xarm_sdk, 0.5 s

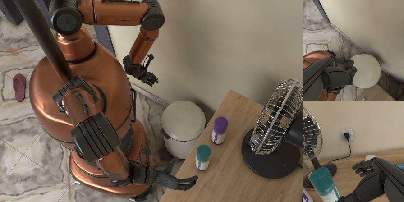R 321 -425 1101, 76 43 -49, 49 -87 0, 76, tips 12 -5 105, 18 84 105, 3 84 105, -10 84 102. L 333 134 712, 71 -46 -53, 27 -53 81, 0, tips 27 -66 79, 24 -92 102, 4 -33 54, -8 -32 49. Camera 232 -766 2291, 2 46 -89, 98 -20 -8
right.set_servo_cartesian([321.4, -424.6, 1101.1, 179.8, -60.4, 29.7])
right.set_gripper_position(803)
right.move_thumb(12.5, -5.0, 104.7)
right.move_index(17.7, 83.8, 105.4)
right.move_middle(3.4, 83.8, 105.2)
right.move_ring(-10.5, 83.8, 102.2)
left.set_servo_cartesian([332.7, 133.8, 712.3, 123.4, -14.6, 47.7])
left.set_gripper_position(0)
left.move_thumb(27.4, -65.7, 79.4)
left.move_index(24.2, -92.1, 102.1)
left.move_middle(4.4, -33.3, 53.9)
left.move_ring(-8.3, -31.5, 49.3)

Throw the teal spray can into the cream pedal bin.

right.set_servo_cartesian([370.2, -392.9, 1068.9, 179.8, -60.4, 29.8])
right.set_gripper_position(689)
right.move_thumb(12.6, 0.4, 104.5)
right.move_index(17.7, 78.4, 105.0)
right.move_middle(3.4, 77.3, 105.2)
right.move_ring(-10.5, 76.3, 102.2)
left.set_servo_cartesian([332.9, 133.8, 712.3, 123.4, -14.6, 47.7])
left.move_thumb(27.3, -66.3, 79.3)
left.move_index(24.1, -92.1, 102.2)
left.move_middle(4.4, -33.3, 53.8)
left.move_ring(-8.3, -31.5, 49.2)
